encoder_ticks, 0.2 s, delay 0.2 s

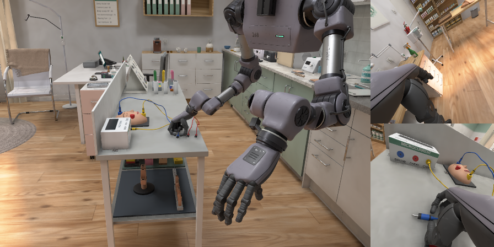R joints -37 12 103 -24 -44 85, 251 -382 -3, 15 17 -97, 54 -84 -6, 8, tips 16 30 108, 22 62 109, 5 44 74, -11 40 66, -27 37 59. L joints 22 23 85 23 -71 -2, 592 425 184, 0 0 -100, -100 0 0, 96, tips 15 12 123, 26 -105 124, 5 -106 125, -16 -106 122, -40 -102 103. Torso joints 574. Base. Camera 997 823 559, -52 -79 -33, -84 55 1
1633,2179,3225,1771,1545,3014,8,16,30,108,22,62,109,5,44,74,-11,40,66,-27,37,59,2299,2306,3018,2313,1244,2027,96,15,12,123,26,-105,124,5,-106,125,-16,-106,122,-40,-102,103,574,0,0,2048

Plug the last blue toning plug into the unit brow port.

1632,2179,3227,1773,1544,3012,1,16,35,108,22,55,109,5,44,74,-11,40,66,-27,38,59,2299,2307,3019,2313,1244,2027,96,15,12,123,26,-105,124,5,-106,125,-16,-106,122,-40,-102,103,574,0,0,2048
